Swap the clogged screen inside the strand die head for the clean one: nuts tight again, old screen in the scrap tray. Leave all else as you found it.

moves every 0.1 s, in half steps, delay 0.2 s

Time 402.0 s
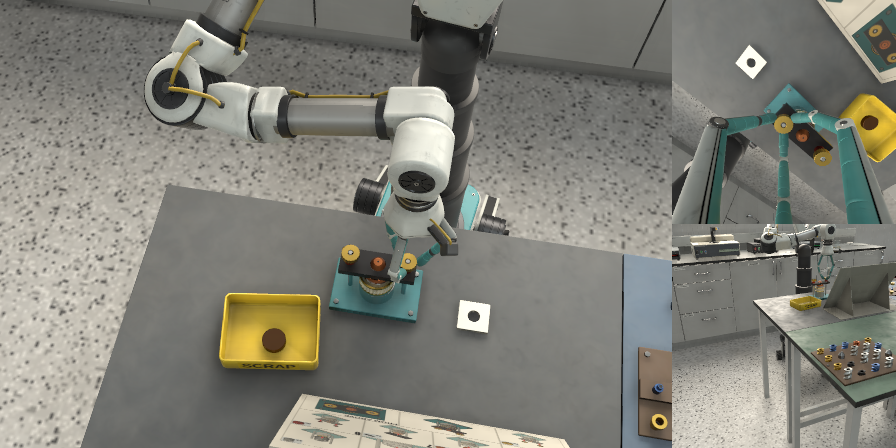C562 R525790387501600500400501494025t500481699i516510699m484509699e444734427

R502498500500426502500t500498500i501501500m499501500
R502498500500388502500t500498500i501500500m498501500
R502498500500362500500t500495500i504501500m495503500e476444475
R502498500500346500500
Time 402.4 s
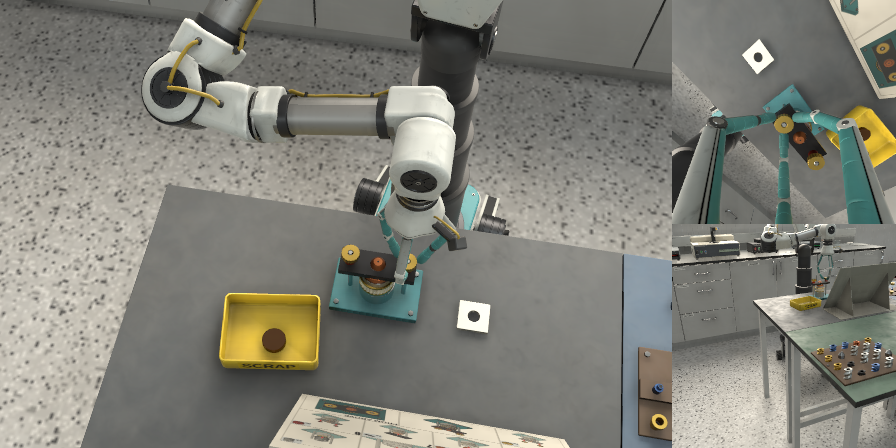C562 R525790387500600500407500463030t500478699i518511699m482510700e443731426

R502498502500338500500i504502500
R502498502500336500500
R502498502500334500500e484438477
R502498500500334500500
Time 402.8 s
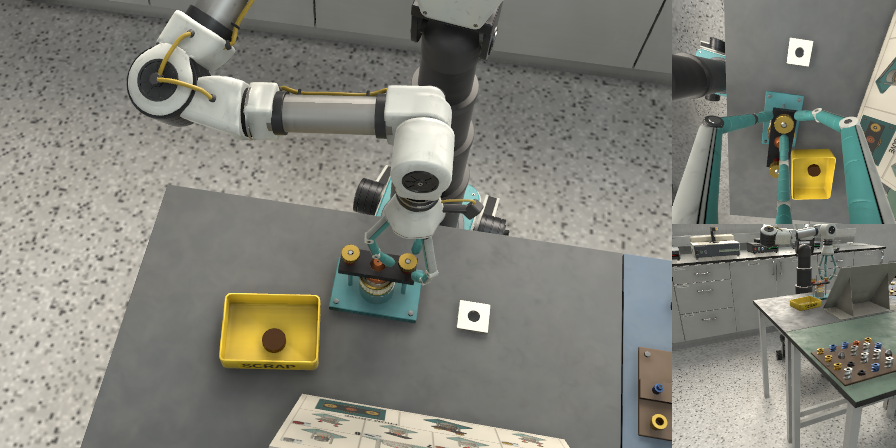C562 R525790387500600500466500406039t500474699i522513699m478513700e440722421

R502498500500334500500
R504498501500336500500
R504498501500336500500e491442480
R502498502500334500500
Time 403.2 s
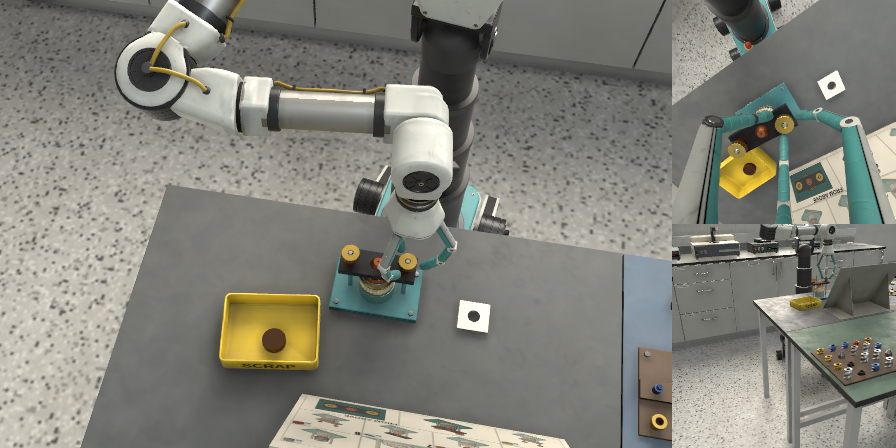C562 R525790387500600500552499415040t500474699i523513699m477513700e439713418

R502498500500334500500
R502498502498334500500
R504498503498334500500e499444484
R502498500498334502500
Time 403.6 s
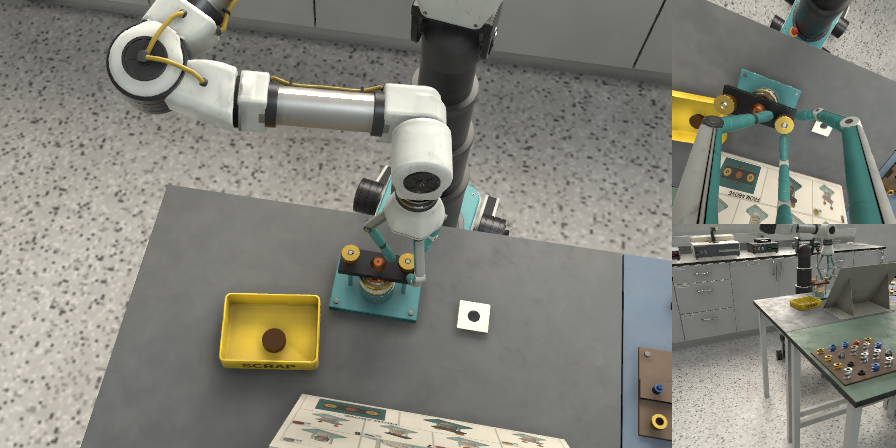C562 R525790387501600500599499488040t500474699i523513699m477513700e438704414

R502498500500334502500
R502498500500334502500
R502498502500334502500
R502498500500334500500
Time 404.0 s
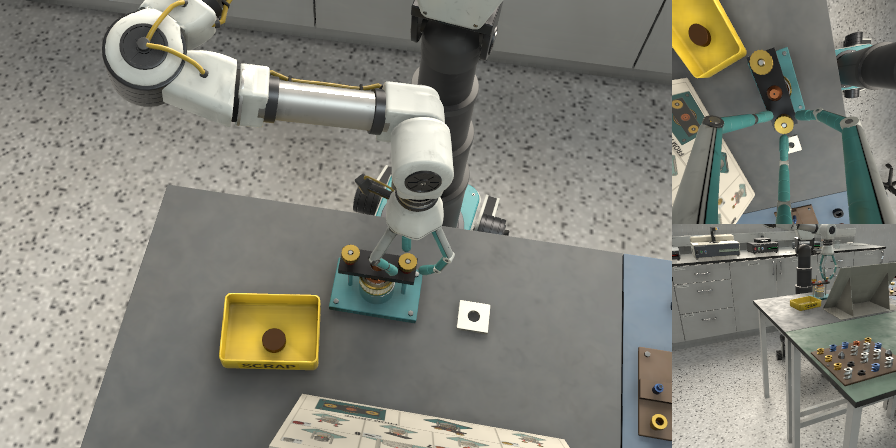C562 R525790387500600500571500570040t500474699i523513699m477513700e439696411

R502498502500334500500
R502498500500334500500e506448489
R504498503498336500500t500502500i498499500m502499500
R502498500498334500500t500504499i494496498m506496498
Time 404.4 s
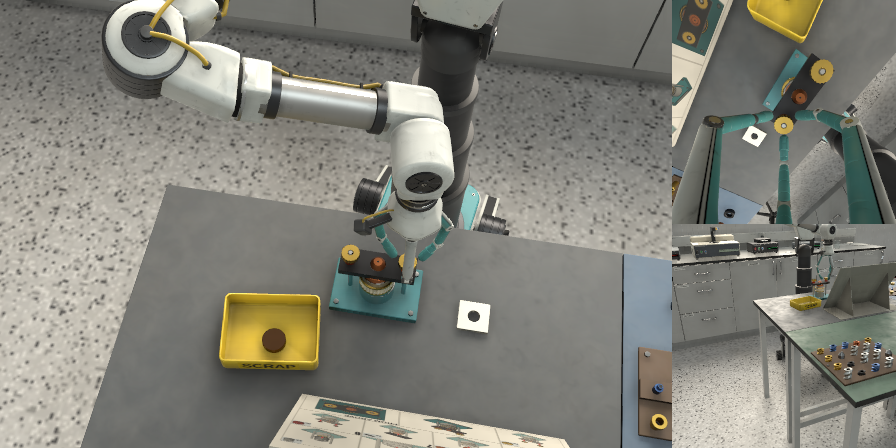C562 R525790387501600500490500599040t500474699i523513699m477513700e441688409

R502498500498342502500t500501500i498499500m502499500
R502498500500382502500t500505500i495497500m505497500
R502498502500428500500t500510501i492496501m508496501
R502498502500464500500t500511500i491495500m509495500
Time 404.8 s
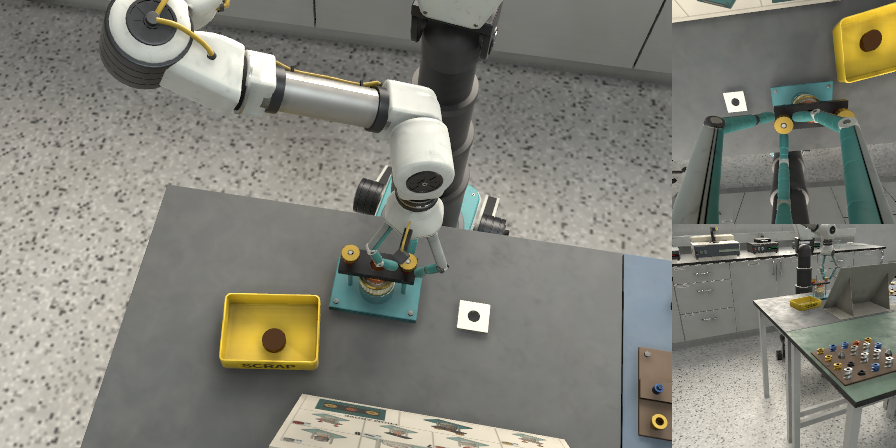C562 R525791387500600499419501559032t500477699i519511699m481511699e443681407

R502498502500488500500t500502499i496498498m505497498
R502500502500536500500t500509495i487491493m516492493
R502500502500586500500t500517492i478486489m525487488
R504498501500626500500t500513495i484491494m518491493e486530510
